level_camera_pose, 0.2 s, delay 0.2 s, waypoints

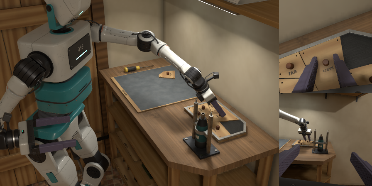R -265 677 959, 95 7 32, 31 6 -95, 128. L 367 881 1378, 57 81 9, 16 0 -99, 40. Camera 925, -1 49 87, 100 3 0
R434669490595507532531506405128 L592720594557581509516500401040

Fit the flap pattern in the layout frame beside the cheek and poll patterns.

R434669490594507533532506406128 L587710600556581516527500404040
